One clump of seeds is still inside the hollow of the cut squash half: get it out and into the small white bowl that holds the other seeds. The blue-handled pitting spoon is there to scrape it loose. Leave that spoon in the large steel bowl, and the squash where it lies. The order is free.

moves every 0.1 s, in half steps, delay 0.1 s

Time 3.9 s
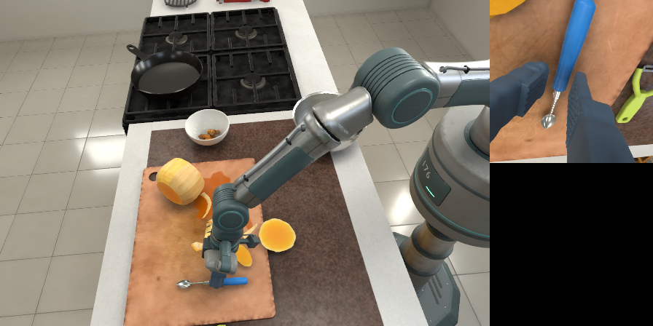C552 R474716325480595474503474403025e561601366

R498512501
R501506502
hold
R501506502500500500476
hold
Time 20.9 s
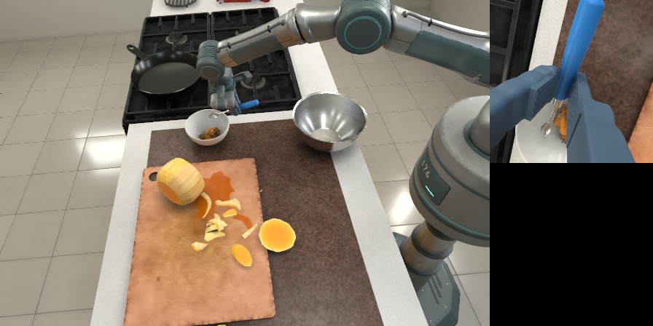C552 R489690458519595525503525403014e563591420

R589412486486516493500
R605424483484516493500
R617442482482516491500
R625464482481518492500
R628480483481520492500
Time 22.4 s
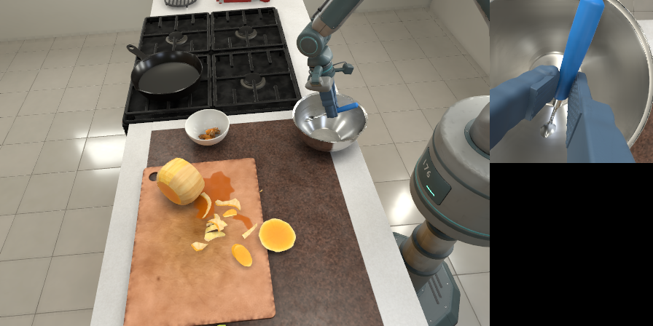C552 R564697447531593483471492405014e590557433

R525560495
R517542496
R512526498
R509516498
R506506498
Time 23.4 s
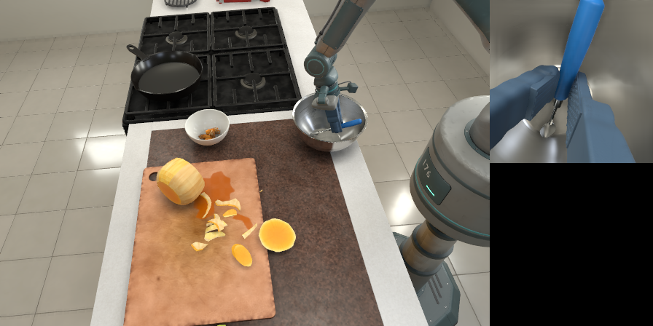C552 R568708447531594483471492405014e586563436

R502498499500500500526
hold
hold
hold
R502492499
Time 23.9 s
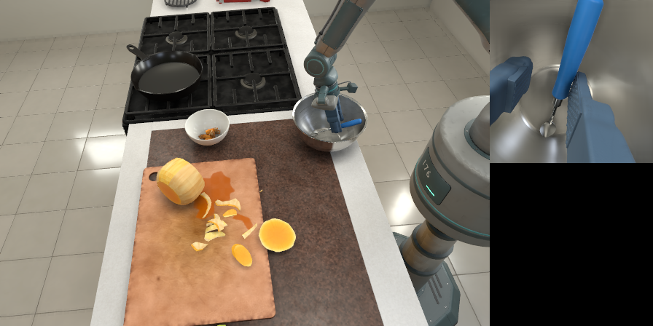C552 R568708447531594483471492405040e586563437

R499484498
R494466502
R491448505
R489428506
R491412505
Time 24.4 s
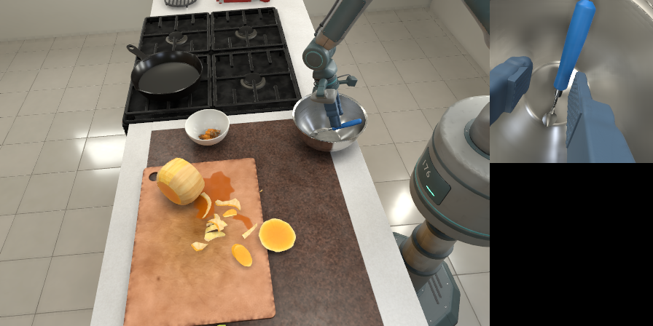C552 R567701448531594483471492404040e588559435

R494402502
R497400500
R502410499
R502426499
R503450497
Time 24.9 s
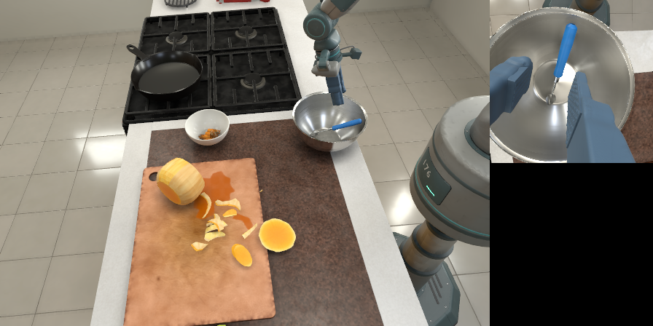C552 R565677449530594483472492404040e601545428

R502474499
hold
hold
hold
hold
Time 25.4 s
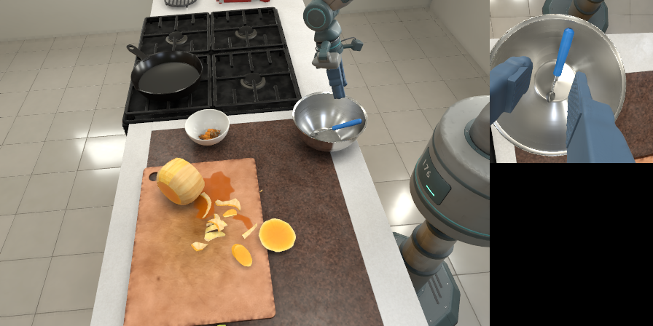C552 R565674449531594483471492405040e602544427

hold
R502498496
R500498497
hold
hold
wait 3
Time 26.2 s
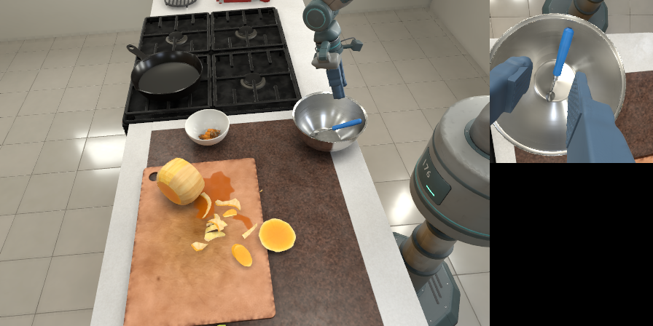C552 R565674449531594483471492405040e602544427

hold
hold
hold
hold
hold
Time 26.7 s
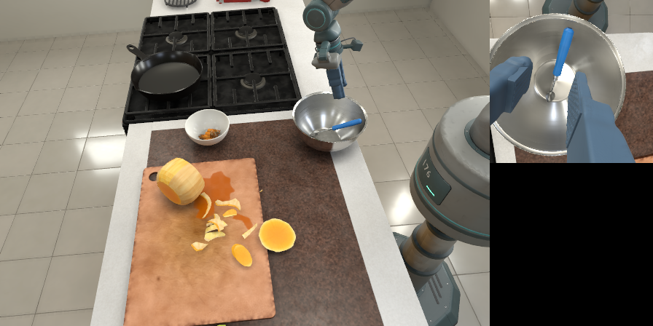C552 R565674449531594483471492405040e602544427

done
